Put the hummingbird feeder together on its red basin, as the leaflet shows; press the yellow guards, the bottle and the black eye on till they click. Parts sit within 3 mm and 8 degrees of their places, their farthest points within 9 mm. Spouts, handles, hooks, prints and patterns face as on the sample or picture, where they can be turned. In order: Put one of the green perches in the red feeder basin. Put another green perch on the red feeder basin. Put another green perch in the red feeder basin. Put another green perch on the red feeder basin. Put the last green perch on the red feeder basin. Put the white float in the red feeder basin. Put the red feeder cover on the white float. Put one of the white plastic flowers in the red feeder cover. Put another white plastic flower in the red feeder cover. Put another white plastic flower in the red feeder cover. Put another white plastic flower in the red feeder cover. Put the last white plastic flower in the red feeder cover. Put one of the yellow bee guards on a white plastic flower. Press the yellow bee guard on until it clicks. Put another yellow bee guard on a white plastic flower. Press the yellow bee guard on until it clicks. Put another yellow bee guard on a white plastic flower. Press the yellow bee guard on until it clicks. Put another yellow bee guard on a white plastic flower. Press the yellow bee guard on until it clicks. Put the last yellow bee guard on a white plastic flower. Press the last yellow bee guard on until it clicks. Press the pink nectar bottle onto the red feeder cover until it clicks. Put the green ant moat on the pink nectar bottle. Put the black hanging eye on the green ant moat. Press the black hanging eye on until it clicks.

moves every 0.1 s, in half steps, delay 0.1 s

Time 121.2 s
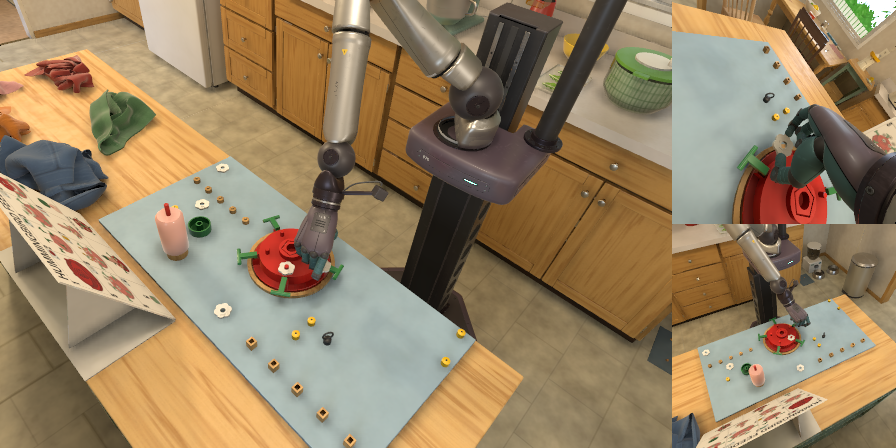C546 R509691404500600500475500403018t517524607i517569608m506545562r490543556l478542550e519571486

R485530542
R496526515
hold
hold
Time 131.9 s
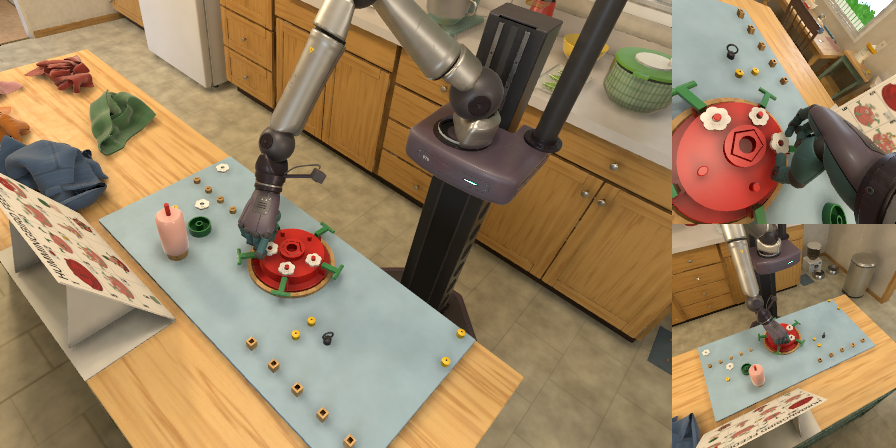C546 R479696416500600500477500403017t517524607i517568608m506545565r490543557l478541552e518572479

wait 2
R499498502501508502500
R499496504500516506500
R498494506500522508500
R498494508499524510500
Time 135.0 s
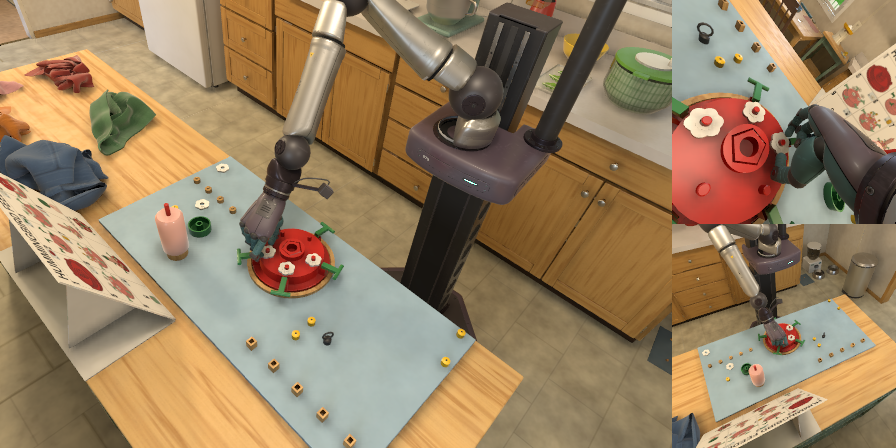C546 R478700417492600500458497409017t517524607i517568608m506545565r490543558l478541552e514583497

Rt500499500i500501500r500501500
Rt500497499i500503500r500501500
Rt499495499i499506500
Rt499495500i499507500m500499503r500500502l500500502
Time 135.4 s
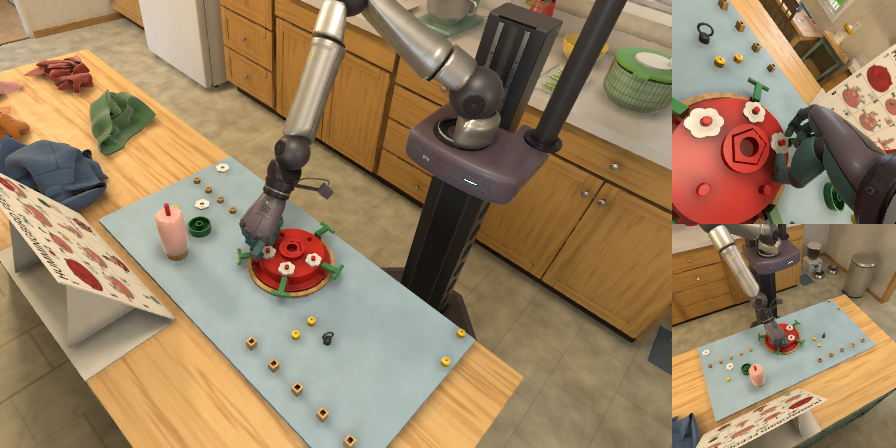C546 R478700417492600500458497409019t517523607i517569608m506545565r490543558l478541552e514583497

Rm500499505r500497504l501497503
Rm500499507r500497504l501498504
Rm500500506r500499502l500499502
R501480504m500500504r500500502l500500502
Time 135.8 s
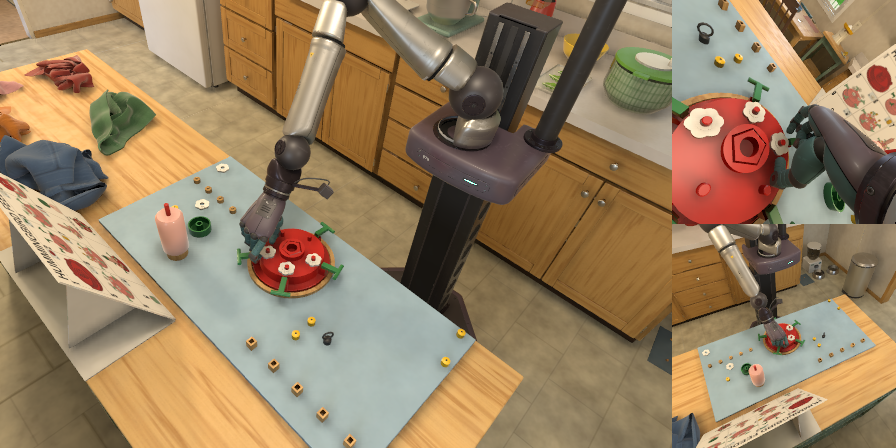C546 R478700417492600500458497409026t516519607i516576608m506544569r490541560l478540554e514583497

R497460510t500498500i500502499r500500502l501499502
R483452539498504499500m500500501l501499503
R467464576499506498500t500498500i500502500r500500502
R451484609499508496500r500500502e529460508
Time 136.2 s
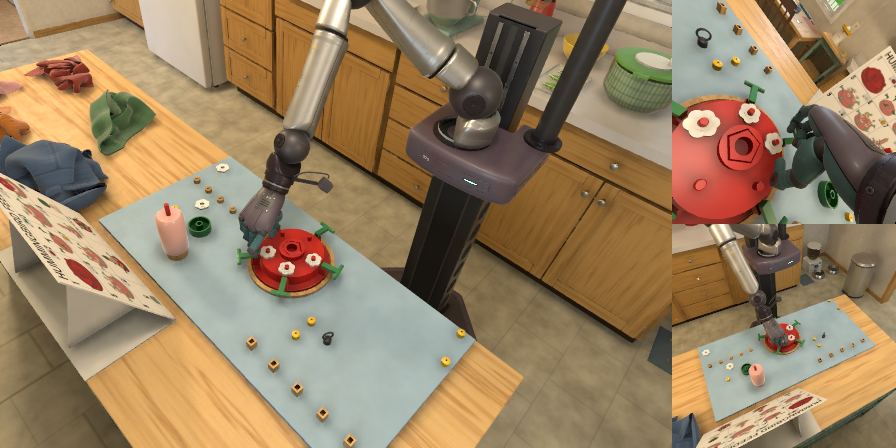C546 R477695419492600500457497410029t516517607i516577607m506544574r490540564l479538558e517577495

R442498627499508496500r500500502l500501501e521478516
R439508631501508496500e510496523
R440512633501508496500e504504524
R441512631501510498500e500510523
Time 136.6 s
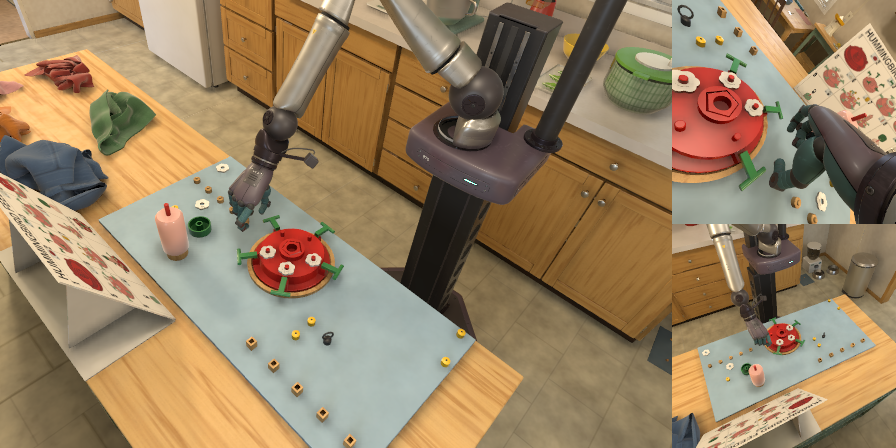C546 R468694437494600500453497412030t516516607i516578608m506544574r490540566l479539559e521572497

R441512631499510498500e496516522
R441512631499510498500e494522523
R441510631501508496500e491528525
R441510631501508496500e487534526
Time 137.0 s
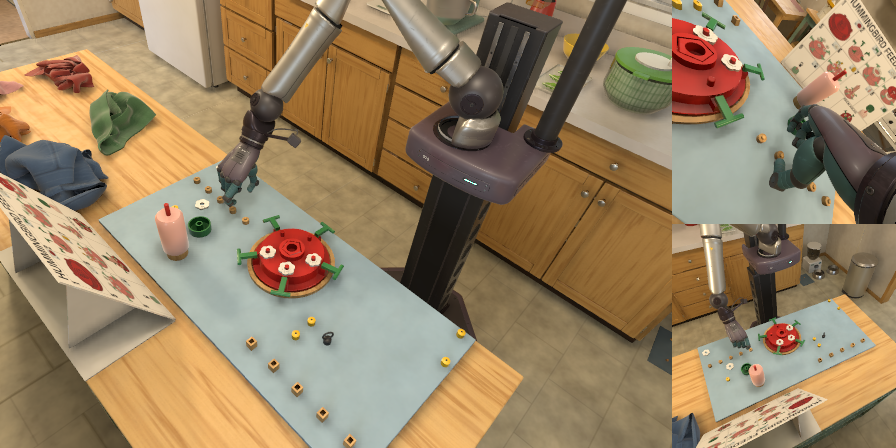C546 R458696459496600500448498414030t516516607i516578608m506544574r490540566l479539559e521574501

R441512631501508496500
R441512631501510498500
R441512629501510498500
R445520624501508498500e480562530
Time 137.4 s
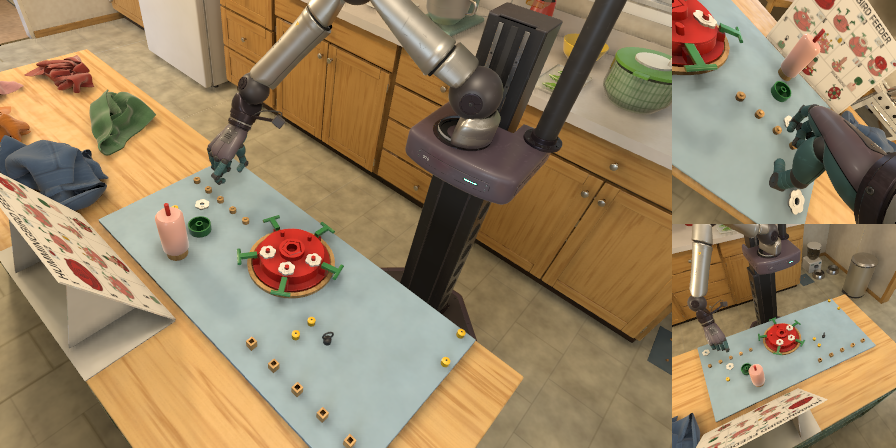C546 R448698480498600500444499417030t516516607i516578608m506544574r490540566l479539559e519580505

R450528613501508498500e477572531
R464538582e480570530
R479542548
R493532519500502500500
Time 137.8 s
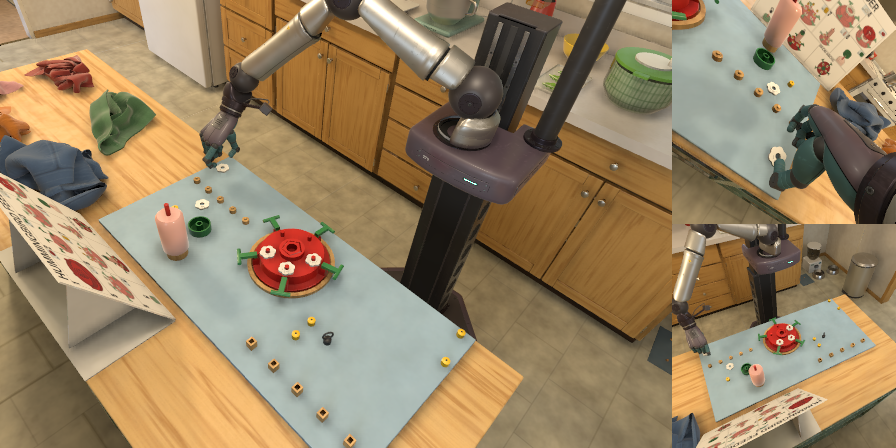C546 R440702498500600500441500419030t516516607i516578608m506544574r490540566l479539559e515591509

hold
hold
hold
hold
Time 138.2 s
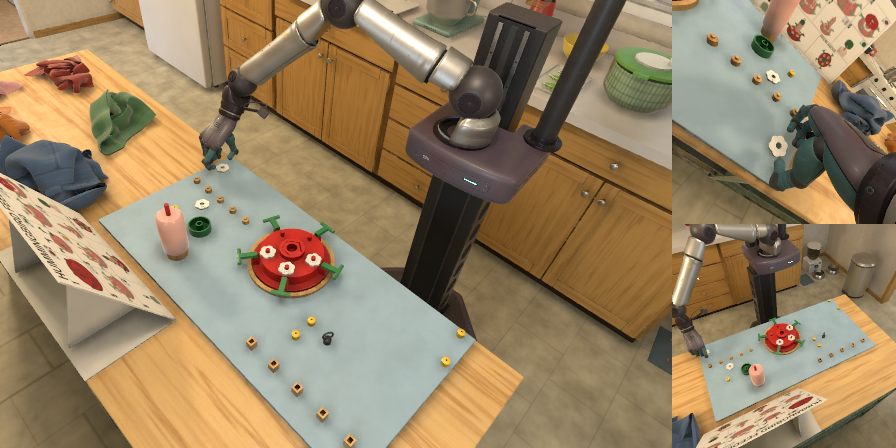C546 R438707502500600500440500420030t516516607i516578608m506544574r490540566l479539559e514595511

hold
hold
R502498499
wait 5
R502510499
R503522497500498500500
R503528497
R501524498
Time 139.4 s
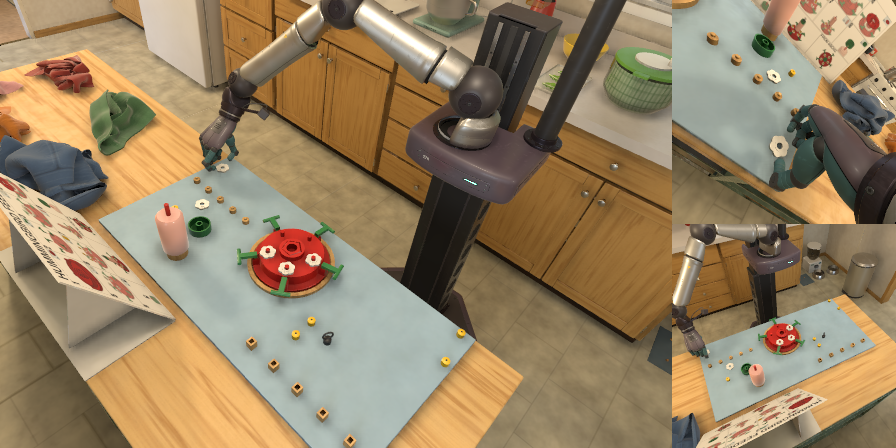C546 R438707501500600500440500420030t516516607i516578608m506544574r490540566l479539559e514596511

R502516499
hold
hold
Rt500505500i500495500
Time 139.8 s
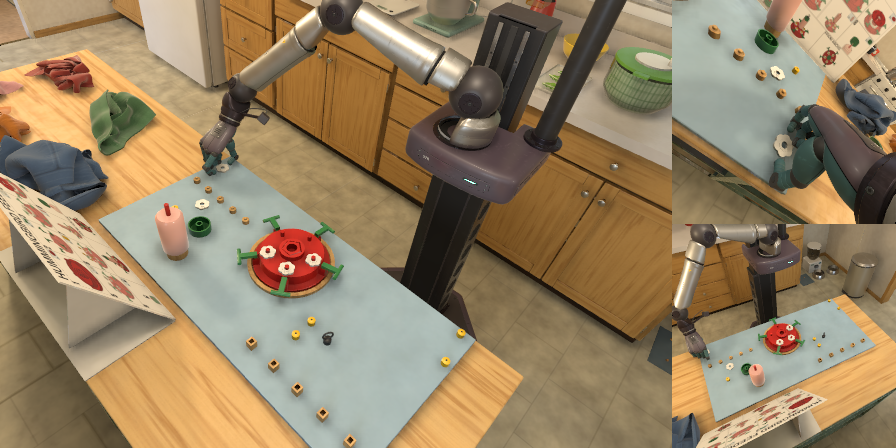C546 R438711501500600500441500419030t516516607i516578607m506544574r490540566l479539559e513598511

hold
hold
Rt501504500i501495501
hold
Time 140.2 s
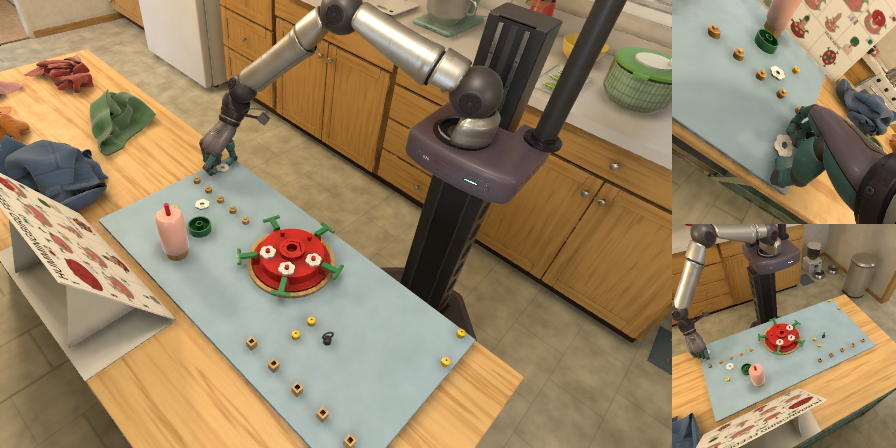C546 R438711501500600500441500419023t516520607i516574607m506544574r490540566l479539559e513598511

Ri501495501
Ri500495501
Rt500501500i500495500
Rt500499499i500498499
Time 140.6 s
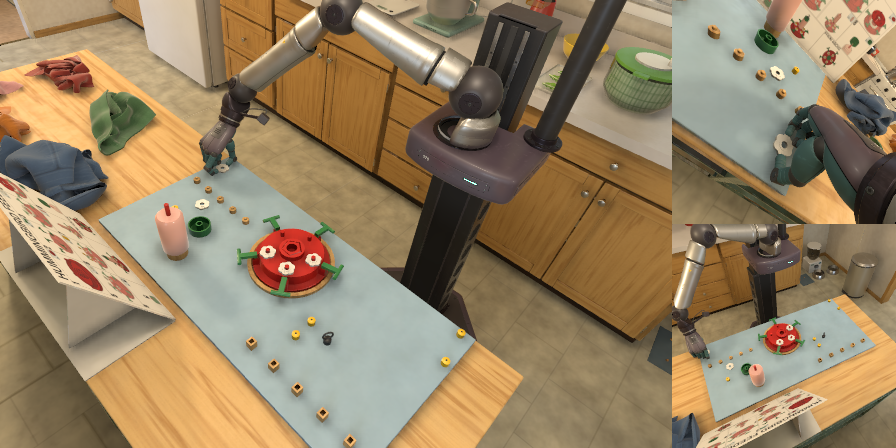C546 R438711501500600500441500419019t517522607i517569608m506544574r490540566l479539559e513598511

Rt500503499i500496499m500500498r500500498l500500498
Rt501506498i501494498m500500497r500500497l501500497
Rm500500497
R504500501t500508498i501492498m500500497r500500497l501501497
R504490501m500500497r500500497
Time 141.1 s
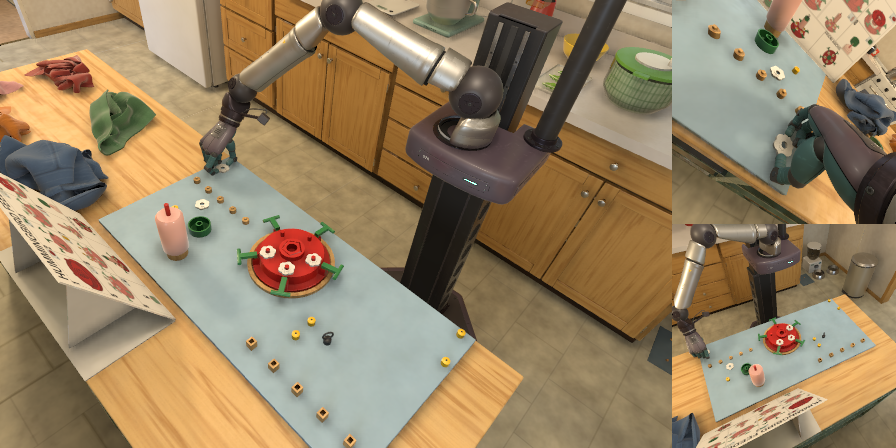C546 R438711501500600500441500419018t517523606i517568607m506544571r490540563l479539557e513598511

R504478499m500500497l500500498
R508456492500504500500i502491497m500500497r500500497l500500498
R517440475500506500500e521438491
R539442446500514500500m500500497r500501497l500501498e530418487
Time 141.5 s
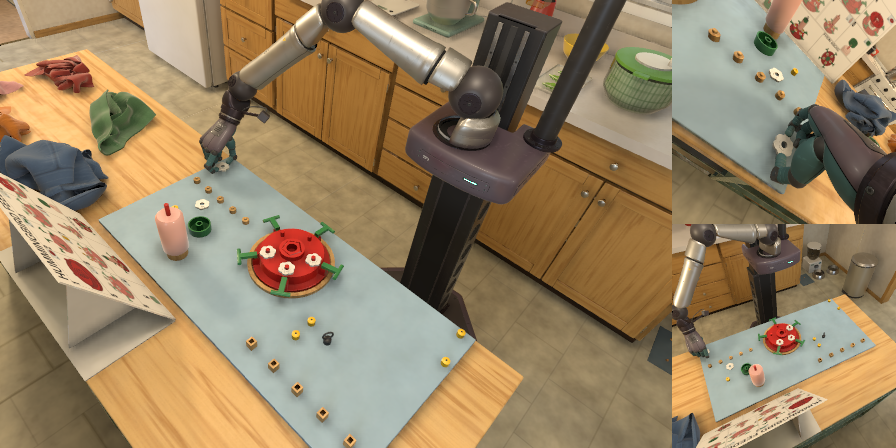C546 R438710501500600500441500419018t517524607i517568608m506544568r490540561l479540555e513596510

R560454414500522500500e537408485
R578466392500528500500i501491496m500500497r500501498l500501498e541410484
R585472382500532500500e542420488
R587476380500532500500e543436501
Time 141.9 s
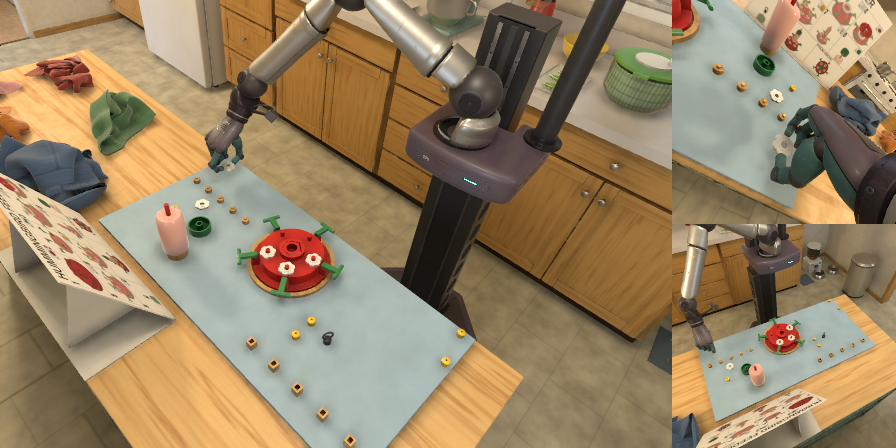C546 R445701489500600500432500426017t517524607i518568608m506544565r490541558l478541552e519582508

R587476380500532500500m500501499r499501499l500501499e543458524
R589480381501532498500
R589478381501532498500e537532597
R589476383501530498500e523560599
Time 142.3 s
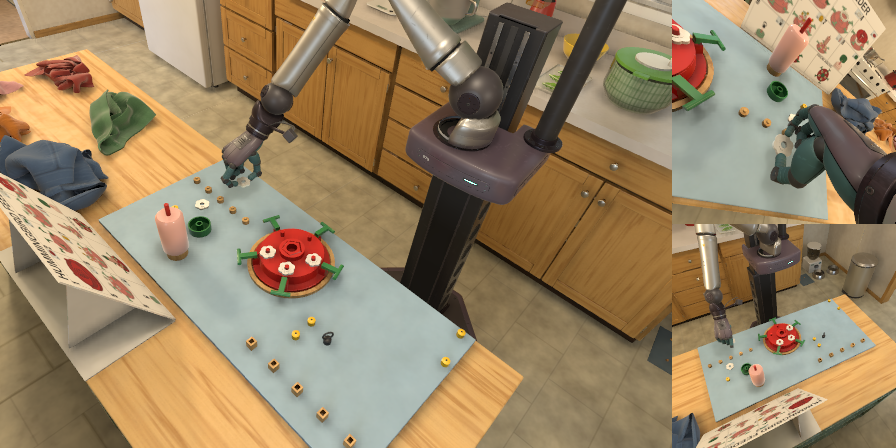C546 R457697472499600500421499438018t517524607i517568608m506544563r490542556l478542551e526574511

R585472382500530500500e503568573
R583470383499532502500e482558528
R581474381499532502500
R580486385499532502500
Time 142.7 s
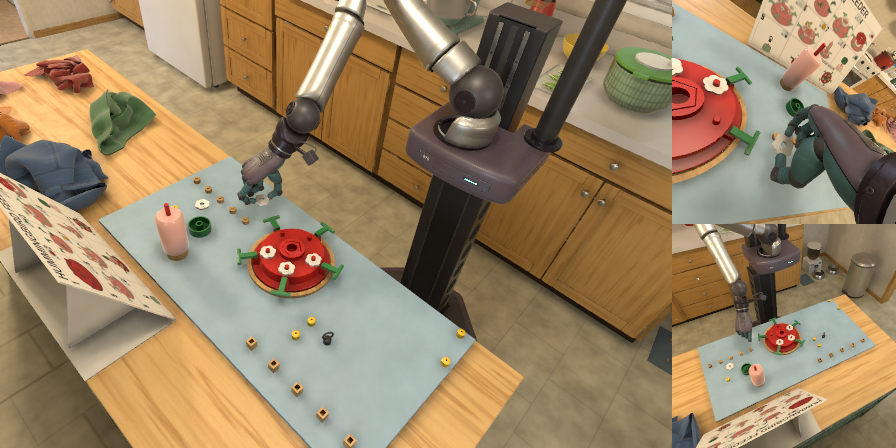C546 R473693450501600500411501455018t517524607i517568608m506545563r490542556l478542551e528583524

R573500397500528500500
R552518427500520500500
R529528460
R512526485
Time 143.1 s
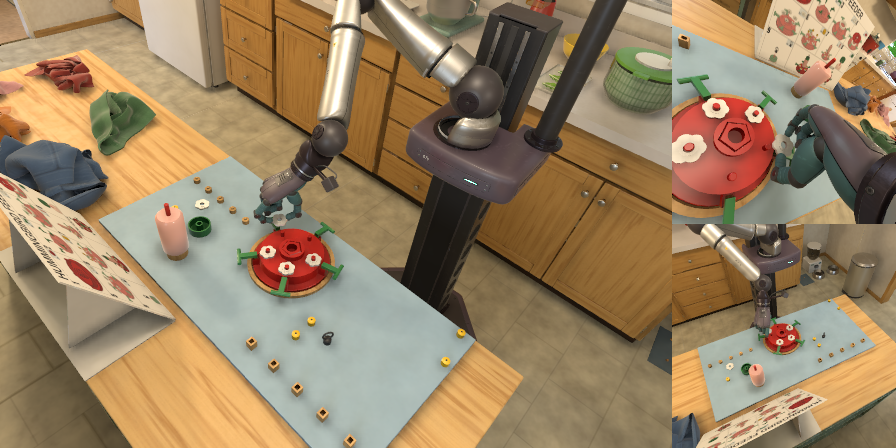C546 R485692433500600499405500470018t517524607i517568608m506545563r490542556l478542551e519590516

R505516497
hold
hold
hold
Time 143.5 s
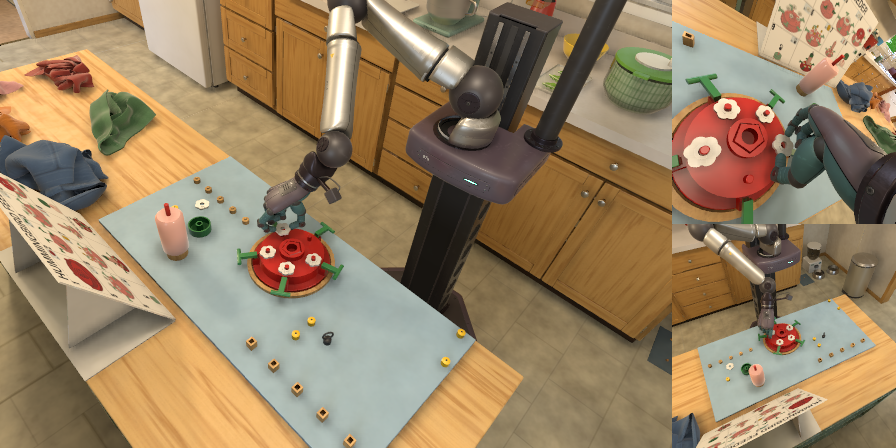C546 R486696431500600500404500472018t517524607i517568608m506545563r490542556l478542551e516594514

hold
hold
hold
R501500502
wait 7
R502500501498496499500
R501500502496492499500
R501500502494490500500
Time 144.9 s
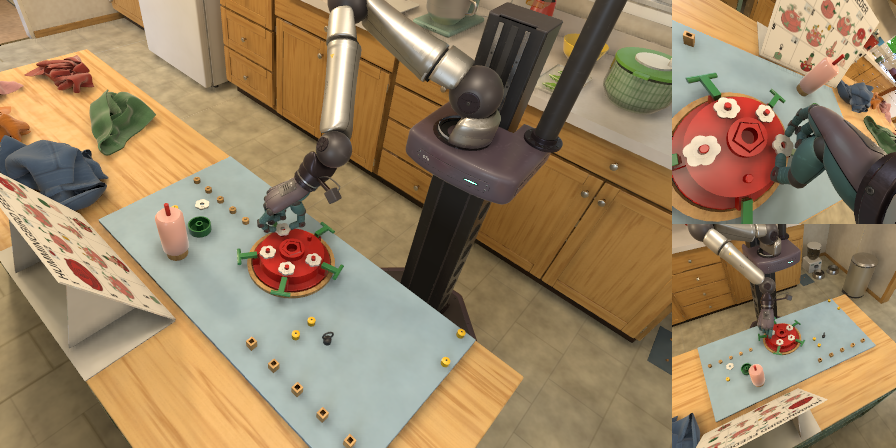C546 R486696431500600499404500471018t517524607i517568608m506545563r490542556l478542551e516594515

R501504502494490500500
R502508501
R502512501
R499514502
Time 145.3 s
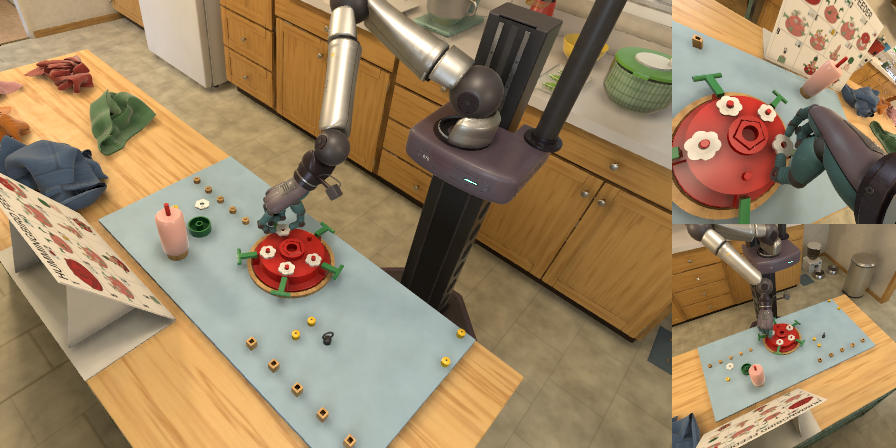C546 R486697431501600496406499466018t517524607i517568608m506545563r490542556l478542551e518595517

R502514501
R502514501
R502514501
R502510501
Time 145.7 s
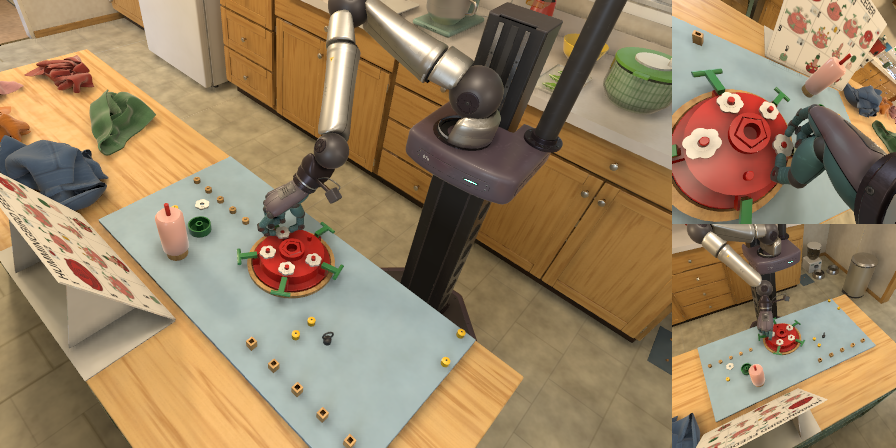C546 R486700431501600496406499466018t517524607i517568608m506545563r490542556l478542551e517597518

hold
hold
hold
Rt500504499i501494498r500501500
Rt500501500i500499500r500501500
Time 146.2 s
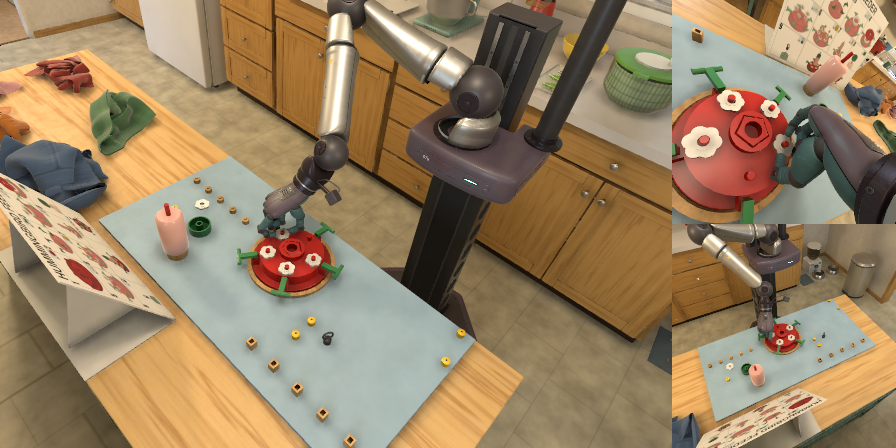C546 R486701431501600496406499466018t517524607i517568608m506545563r490542556l478542551e517599518

Rt500498500i500502500r500499500
Rt500496500i500504500r500499500
Rt499493500i499507499m500500502r500499501l500499501
Rt499495500m500499506r500498503
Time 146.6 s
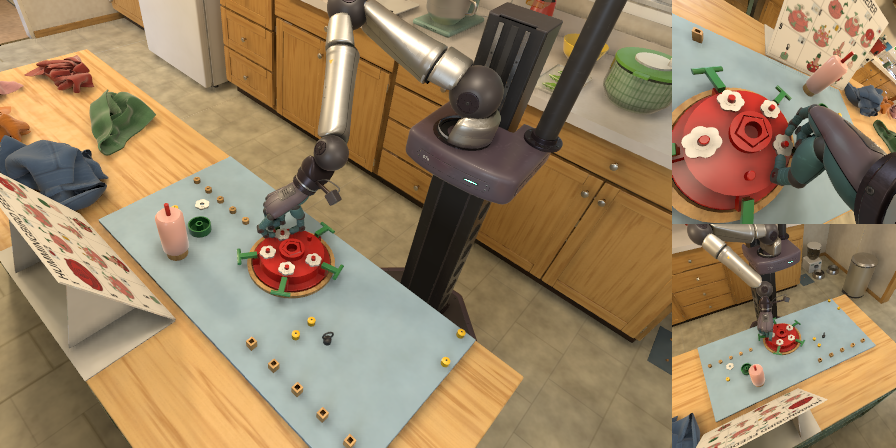C546 R486701431501600496406499466022t517521607i517571608m506545563r490542556l478542551e517599518

Rt499498500m500500506r500499506l501498505
Ri500501500m500500506l501499503
R500490500m500500505r500500503l501499506
R498470501500502500500m500499505r500500502l500499504
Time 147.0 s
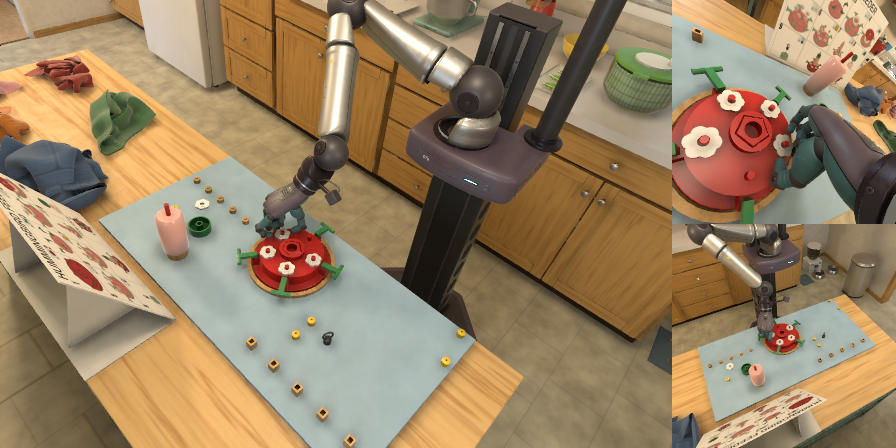C546 R486701431501600496406499466028t516518607i516576608m506544570r490540562l478540555e517599518

R483456510502508501500t500498500i499502500r500500502l500499504
R453458529502522501500r500500502l500500502
R423474548502534499500r500500502
R399494560502542499500r500500502l501500501
